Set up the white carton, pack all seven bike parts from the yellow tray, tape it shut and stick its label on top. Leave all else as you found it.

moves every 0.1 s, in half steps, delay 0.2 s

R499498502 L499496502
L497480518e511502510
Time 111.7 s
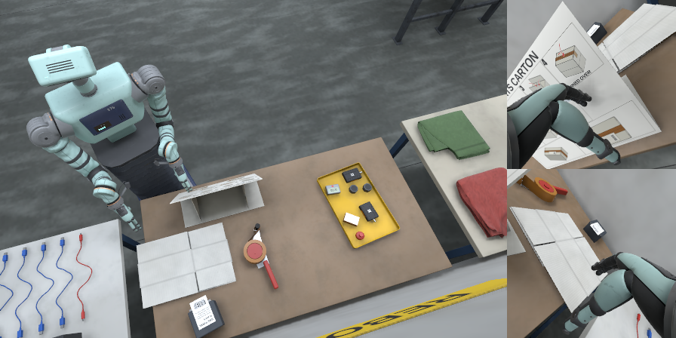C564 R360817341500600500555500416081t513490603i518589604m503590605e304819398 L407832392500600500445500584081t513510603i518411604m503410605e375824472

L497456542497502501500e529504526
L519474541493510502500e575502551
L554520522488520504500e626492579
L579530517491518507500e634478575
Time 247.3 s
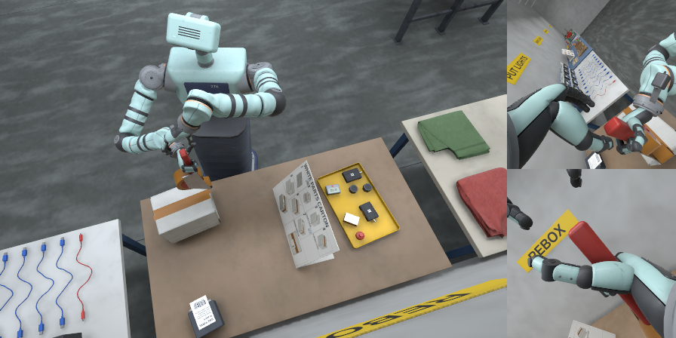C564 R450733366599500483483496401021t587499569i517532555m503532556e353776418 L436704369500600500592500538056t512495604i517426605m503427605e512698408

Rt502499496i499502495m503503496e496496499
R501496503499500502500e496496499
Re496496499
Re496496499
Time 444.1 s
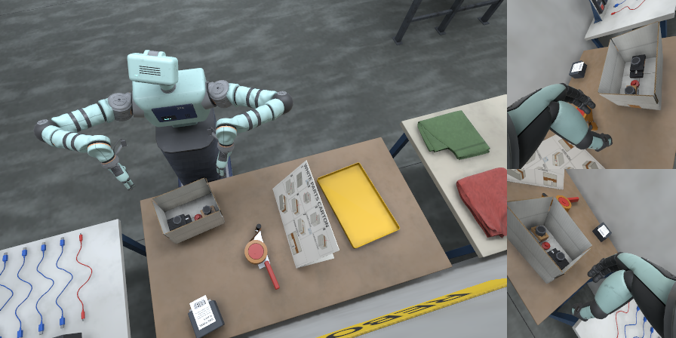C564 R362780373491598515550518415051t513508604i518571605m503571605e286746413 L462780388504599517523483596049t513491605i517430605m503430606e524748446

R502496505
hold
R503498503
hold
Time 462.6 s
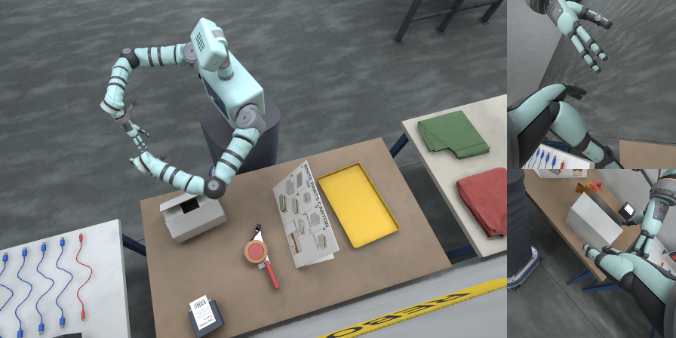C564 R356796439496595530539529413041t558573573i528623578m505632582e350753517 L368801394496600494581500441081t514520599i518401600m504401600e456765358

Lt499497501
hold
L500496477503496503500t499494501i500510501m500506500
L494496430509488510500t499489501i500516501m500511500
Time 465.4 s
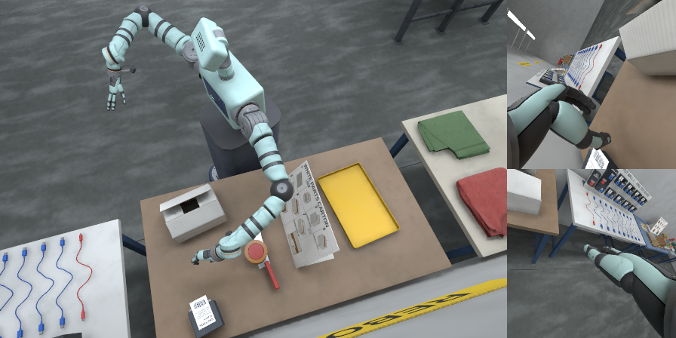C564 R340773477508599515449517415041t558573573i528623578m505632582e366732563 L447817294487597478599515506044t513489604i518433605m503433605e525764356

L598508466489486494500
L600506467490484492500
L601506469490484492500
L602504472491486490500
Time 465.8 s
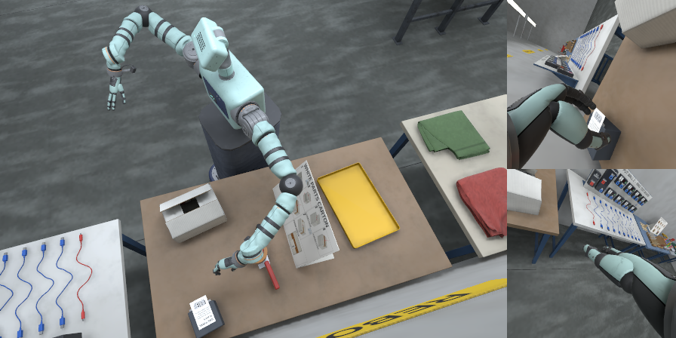C564 R341773478508599515449517415041t558573573i528623578m505632582e366732563 L469820285494595470598511516044t513489604i518433605m503433605e533762360

L602500478489486490500e527478514
L604498483487484489500e534482519
L606496486488484487500e536498524
Re498504499 L605496488488486487500e530500522
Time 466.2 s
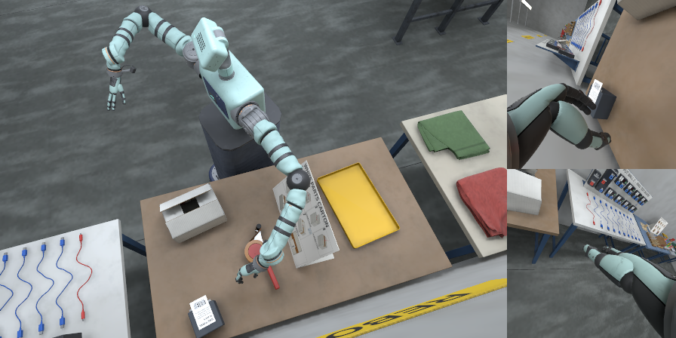C564 R341773477508599515449517415041t558573573i528623578m505632582e366732562 L493821279505593463596506527044t513489604i518433605m503433605e540759364

L590516488489488490500e520508516
L562554493494490493500
L531556497
L509528499
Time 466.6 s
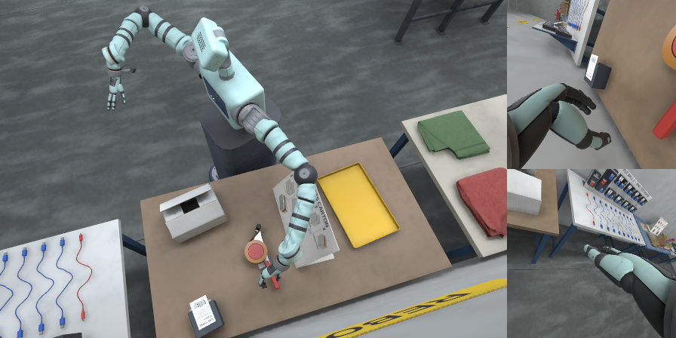C564 R341773478508599515449517415041t558573573i528623578m505632582e365733562 L514824276516589457593501536044t513489604i517433605m503433605e545763368

L501504503498500499500
hold
hold
hold
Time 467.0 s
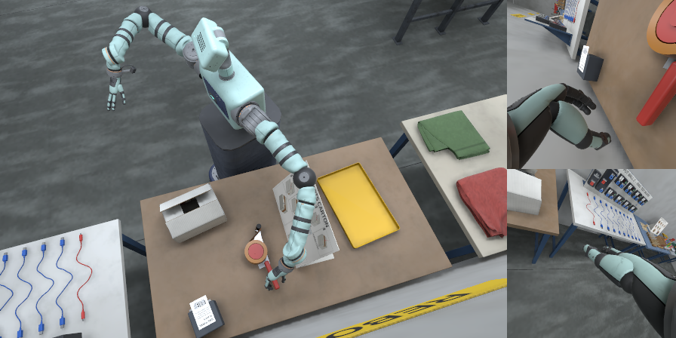C564 R341773477508599515449517415041t558573573i528623578m505632582e365733562 L517831275517588457593500537044t513489604i517433605m503433605e544767368

L499496502
R500500504 L497496501
hold
L499494504
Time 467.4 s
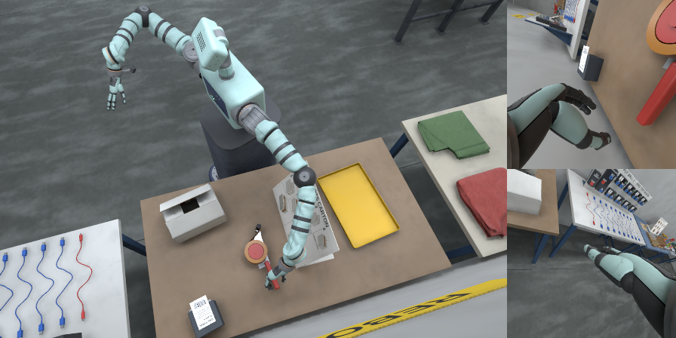C564 R341773477508599515449517415041t558573573i528623578m505632582e365733563 L517831275517588456593500537044t513489604i517433605m503433605e544766368

hold
hold
hold
Le504524508
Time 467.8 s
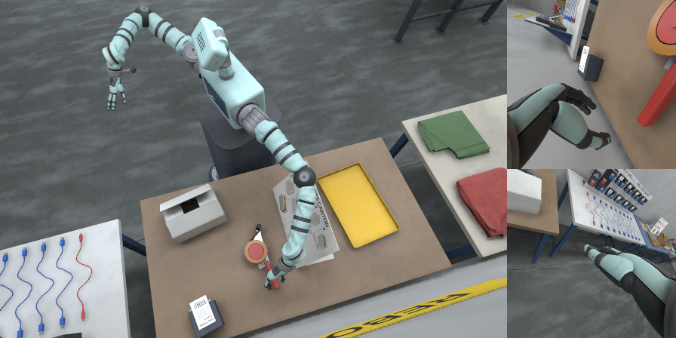C564 R341773478508599515449517415041t558573573i528623578m505632582e366733563 L516830275517588456593500537044t513489604i517433605m503433605e544766368

L499496502e504550512
Le499566515
Le490576515
Le478578513
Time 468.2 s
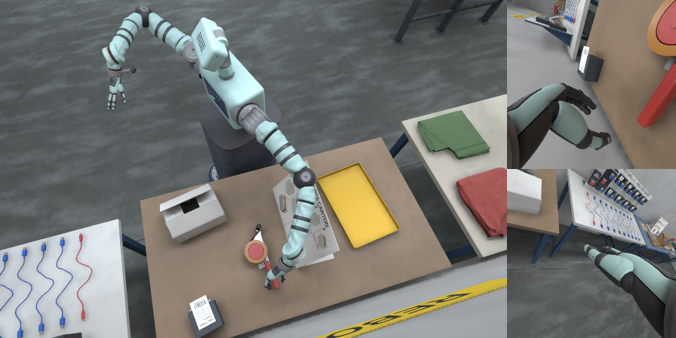C564 R341773478508599515449517415041t558573573i528623578m505632582e366733563 L516830275517588457593500537044t513489604i517433605m503433605e545775370

Le466578511
R500498504501500498500 Le453574506
Le440570501
L502494501e429560497
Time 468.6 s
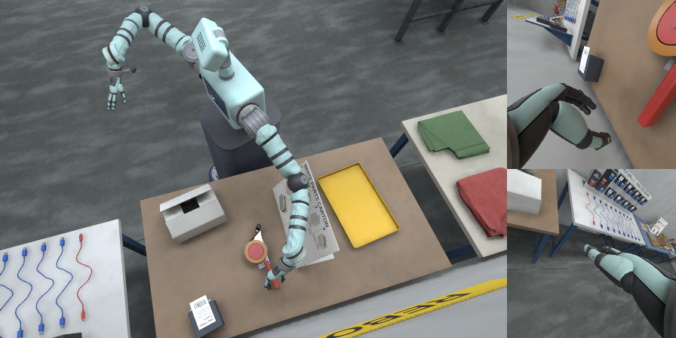C564 R341773478509598515449518416041t558573573i528623578m505632582e365733563 L516830275517589457593501537044t513489604i518433605m503433605e537793373

L501496503e426548492
Le453524493
R501498503
hold
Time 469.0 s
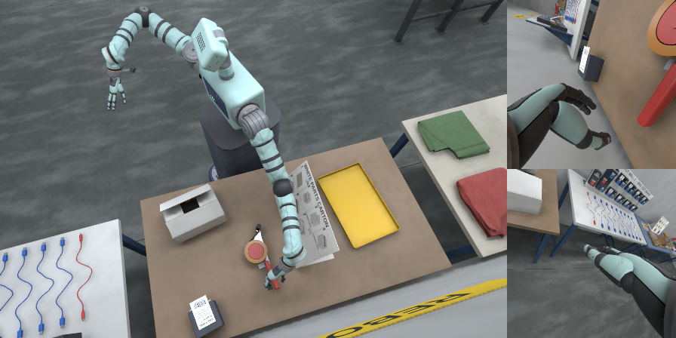C564 R341773478509598515450518416041t558573573i528623578m505632582e365733563 L516831275516589457593501537044t513489604i518433605m503433605e526802372

hold
L501502503
L502538505500498500500
L503574510
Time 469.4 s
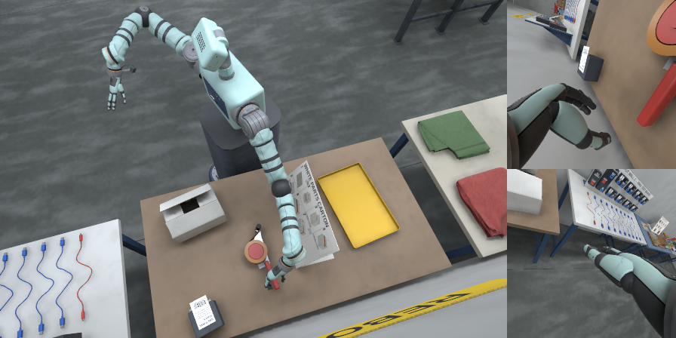C564 R341773478509598515449518416041t558573573i528623578m505632582e365733563 L516831275517588456593500537044t513489604i518433605m503433605e524803372

L504584512498498499500
L504580512498496499500
L505568508
L502554505
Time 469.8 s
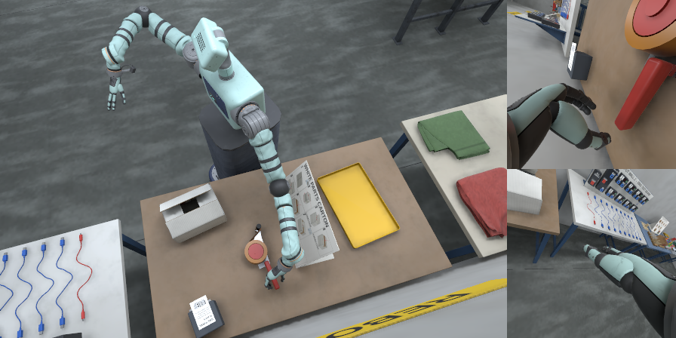C564 R341773478509598515450518416041t558573573i528623578m505632582e365733563 L517849277518588457592500539044t513489604i517433605m503433605e521807375

L500542504
L501530503
L501514503
L499502502
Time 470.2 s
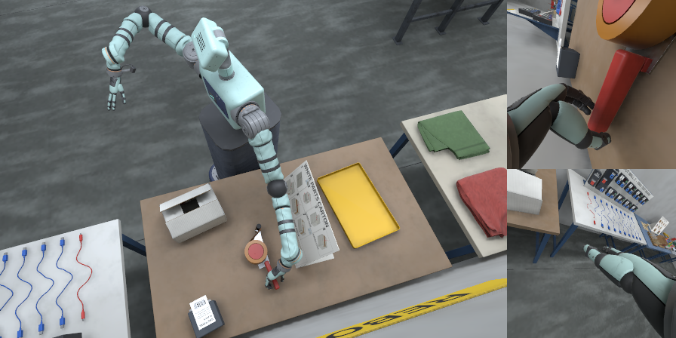C564 R341773478509598515449518416041t558573573i528623578m505632582e365733563 L517860278518588457592500539044t513489604i517433605m503433605e519808374

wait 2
Lt500497500i500503500m500503500
Lt500495500i500505500m500505500
hold
Lt500495500i500505500m500505500
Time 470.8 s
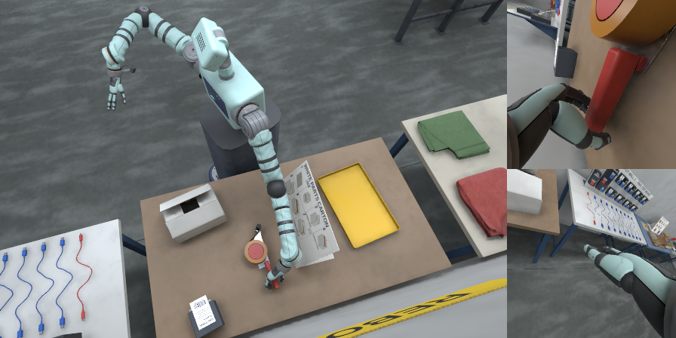C564 R341773478509598515449518416041t558573573i528623578m505632582e365733563 L517861278519588457592500539041t513488604i517434605m503434605e519808374

Lt500496500i500505500m500505500
Lt500496500i500505500
Lt500496500i500505500m500504500
Lt500496500i500505500m500504500
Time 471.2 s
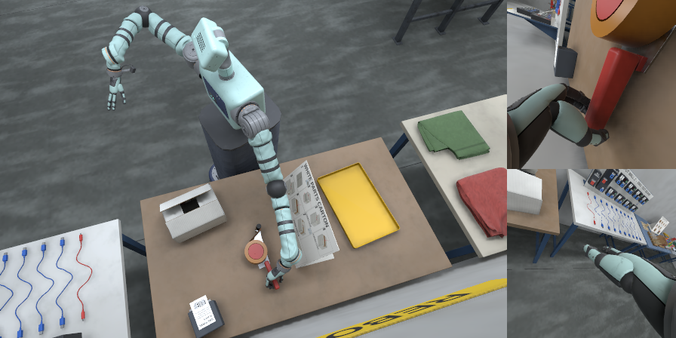C564 R341773478509598515450518416041t558573573i528623578m505632582e365733563 L517861278519588457592500540029t513482604i517440605m503440605e519808374

Lt500496500i500499500m500505500
Lt500496500i500498500m500505500
Lt500496500m500505500
Lt500494498i500505499m500501499
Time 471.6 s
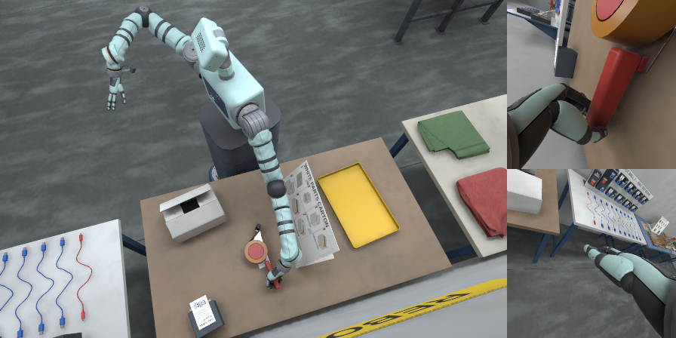C564 R341773478509598515450518416041t558573573i528623578m505632582e365733563 L517861278519588457592500540022t513478604i517443605m503445605e519808374

Lt502481493i500514496m500505497
Lt503470486i499521492m501510495
Lt504468485i499521492m501512495
Li499521491m501513494
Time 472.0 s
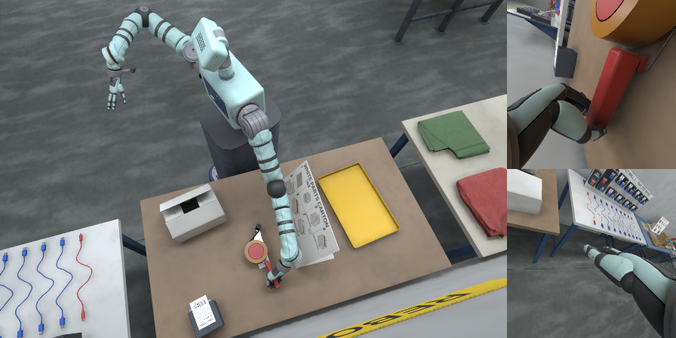C564 R341773478509598515449518416041t558573573i528623578m505632582e365733563 L517861278519588457592500539017t513475604i518446605m503445605e519808374

Lm500513495
hold
hold
hold
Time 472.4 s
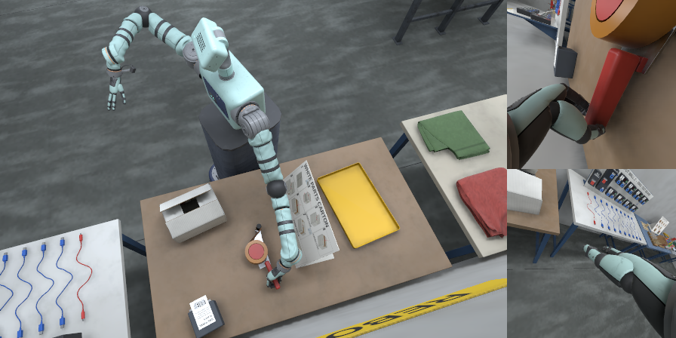C564 R341773478509598515450518416041t558573573i528623578m505632582e365733563 L517861278519588457592500539016t511475604i513447604m503446605e519808374

hold
hold
L502490501
L504466495504500501500
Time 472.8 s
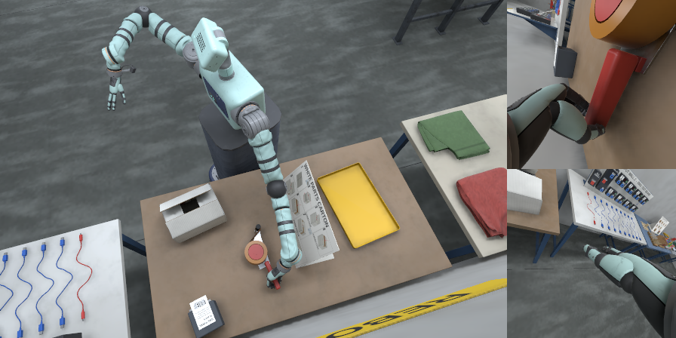C564 R341773478509598515450518416041t558573573i528623578m505632582e365733563 L517861278519588457592500539016t512475604i514447604m503446605e519807374

L506440489508500503500
L506432489509500505500
L505432493509500505500
L504418495509500505500e505474481
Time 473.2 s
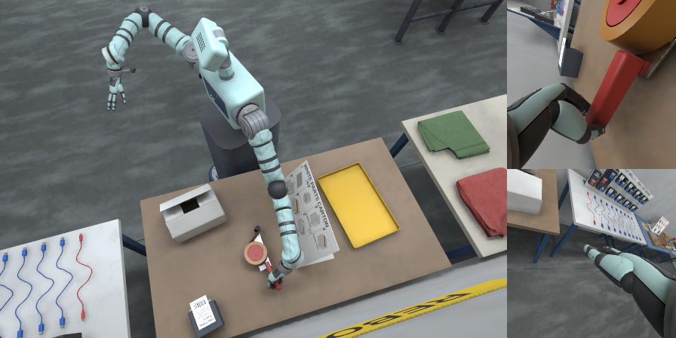C564 R341773478509598515449518416041t558573573i528623578m505632582e365733563 L518851276517591461592500539016t512475604i514446604m503446605e521803370

L503398499512500507500
L499388508516500508500
L493386519516500508500
L489390530518500509500
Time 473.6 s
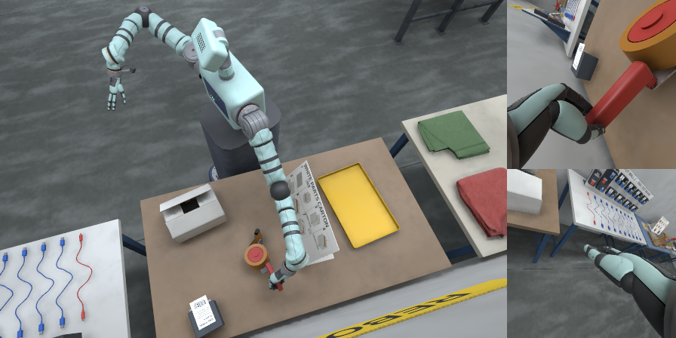C564 R341773478509598515449518416041t558573573i528623578m505632582e365733563 L518831276513594470592500539016t512475604i513446604m503446605e523796366

L485396541518500509500
L479406556518500509500t503469485i503522491
L472418571520500510500
L468432582520500510500
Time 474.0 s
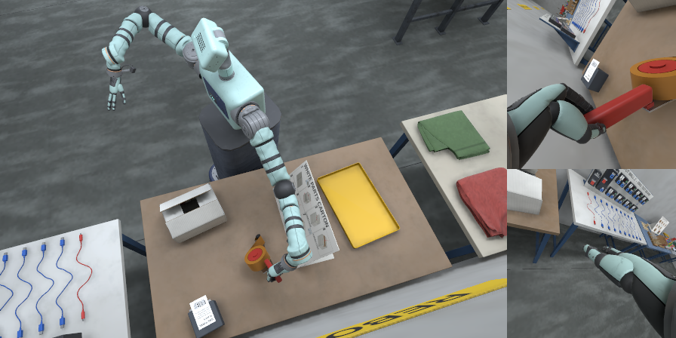C564 R341773478509598515450518416041t558573573i528623578m505632582e366733563 L514810285508598482592499539016t515475604i516446605m503447604e528792366

L465444589518500509500t499467484i493516493m500510495
L464450591518500509500t503466484i491512495m500511495
L464446587518502509500t508467484i492513494m500514494e544486525
L464426557512504507500t512469486i496516493
